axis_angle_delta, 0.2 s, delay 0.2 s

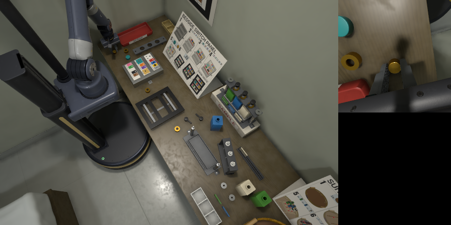R 277 272 19, -1 0 -100, -100 0 1, 23. Base. Camera 132 -761 1122, 19 37 -91, 86 -51 -3

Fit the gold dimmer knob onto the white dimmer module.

position: 0.1 0.0 1.0; gripper: 0.0
